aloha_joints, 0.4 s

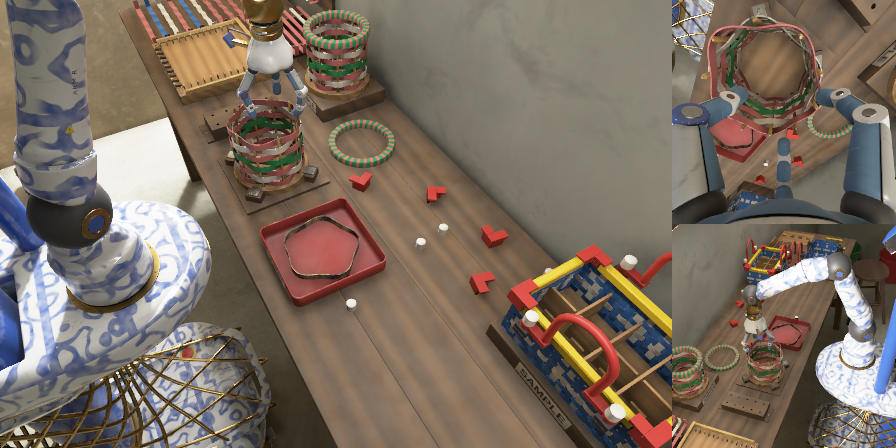R joints -32 17 -12 101 4 63 15, 461 165 180, -1 0 -100, 100 7 -1, 84, tips 0 -54 147, 42 24 146, -42 24 147. Torso joints 476. Base. Camera 195 -593 757, 29 56 -77, 88 -48 -1
[-0.565, 0.296, -0.214, 1.760, 0.073, 1.099, 0.253, 0.59, 0.000, -0.054, 0.147, 0.042, 0.024, 0.146, -0.042, 0.024, 0.147, 0.476, 0.000, 0.000, 0.000]

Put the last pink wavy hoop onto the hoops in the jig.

[-0.570, 0.305, -0.224, 1.748, 0.079, 1.105, 0.321, 0.58, 0.000, -0.050, 0.147, 0.042, 0.025, 0.147, -0.042, 0.024, 0.147, 0.476, 0.000, 0.000, 0.000]
